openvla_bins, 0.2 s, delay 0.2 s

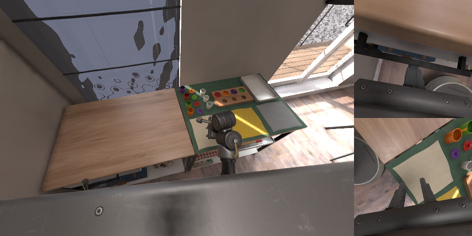R 176 78 712, -6 32 94, 9 -94 33, 34. L -476 434 814, -11 9 99, 97 -20 12, 0. Base. Head -6 57. Camera 1533, 0 -54 -84

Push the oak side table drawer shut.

128 128 128 128 128 128 78 128 126 129 128 128 128 1 128 128 128 128 128
